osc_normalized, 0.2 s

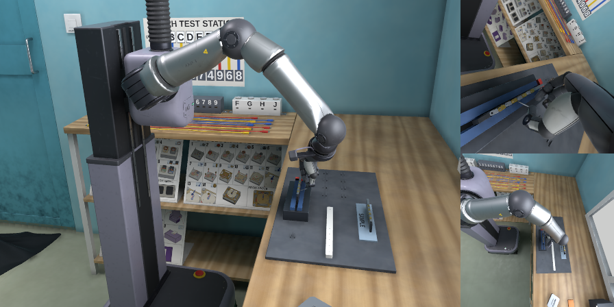R 490 -146 55, 0 0 -100, -41 91 0, 5, tips 15 27 90, 15 52 91, 5 36 62, -8 34 55. Base. Camera 565 -1156 537, -25 90 -37, 97 26 -3

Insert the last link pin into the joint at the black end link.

[-0.003, 0.000, -0.015, 0.000, 0.000, 0.000, 0.88, 0.000, 0.000, 0.000, 0.000, 0.000, 0.000, 0.000, 0.000, 0.000, 0.000, 0.000, 0.000, 0.000, 0.000, 0.000]
